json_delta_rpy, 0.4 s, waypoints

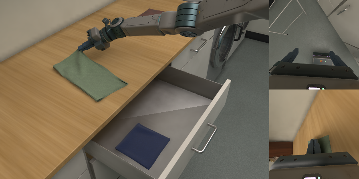R 589 -856 938, 88 -15 -46, -48 -32 -81, 2. L 724 239 900, 0 0 -100, 0 -100 0, 110. Camera 486 177 1534, -10 -76 -65, -99 16 -4

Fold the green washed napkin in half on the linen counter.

{"right": {"position": {"x": -1.1, "y": -2.7, "z": -8.9}, "rotation": {"roll": -3.0, "pitch": 3.2, "yaw": -0.7}, "grip": 0.02}, "left": {"position": {"x": 0.3, "y": -0.1, "z": -0.1}}}
